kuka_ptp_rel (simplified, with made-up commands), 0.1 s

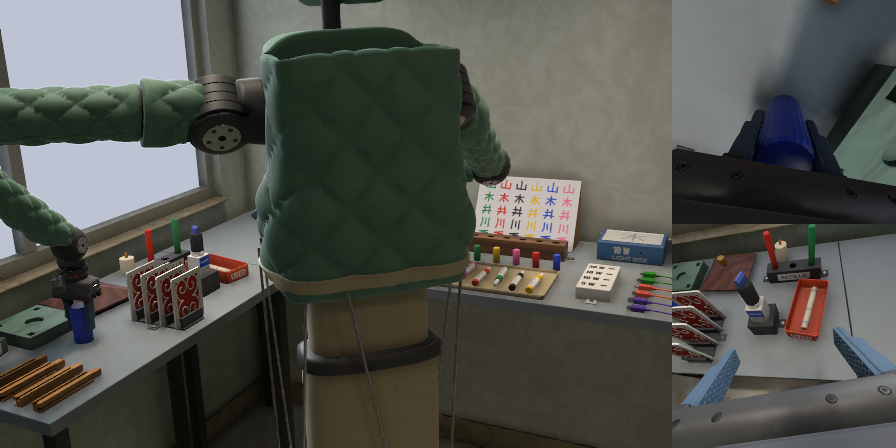R joints 56 37 -81 131 34 -55 -144, 569 102 231, 37 66 -65, 87 -49 0, 110. L joints 39 99 -88 124 64 -47 3, 357 604 44, 0 0 -100, 54 84 0, 45. Torso joints 873. Base. Camera -1462 374 771, 93 -22 -28, -24 -97 -5

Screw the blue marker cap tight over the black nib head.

L: PTP_REL {A1 0.00, A2 0.04, A3 0.02, A4 0.09, A5 -0.16, A6 -0.04, A7 0.12}
L: GRIP(34.9)
